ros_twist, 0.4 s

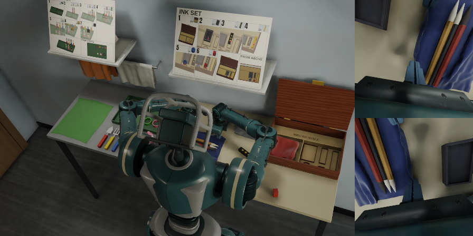R 491 37 21, 0 9 -100, 100 -3 -1, 2. L 494 173 25, 0 -11 -99, -100 2 0, 2. Base. Camera -568 -419 1512, 56 36 -75, 39 -91 -15

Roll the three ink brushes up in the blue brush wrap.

right_twist: {linear: {x: -0.026, y: 0.000, z: 0.052}, angular: {x: 0.00, y: -0.17, z: 0.00}}
right_gripper: {position: 0.000}
left_twist: {linear: {x: -0.027, y: 0.001, z: 0.053}, angular: {x: 0.01, y: -0.18, z: 0.03}}
left_gripper: {position: 0.000}
cmd_vel: {linear: {x: 0.000, y: 0.000}, angular: {z: 0.000}}
